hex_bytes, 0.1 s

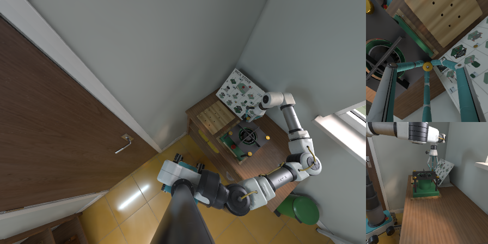R 498 939 397, 0 100 0, 59 0 81, 20, tips 0 -16 198, 16 9 199, -14 8 199. Base. Camera 1137, -1 93 37, 100 1 0

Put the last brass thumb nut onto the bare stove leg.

8037F78007FF802ABFF7B800800800800800800800800800800800800
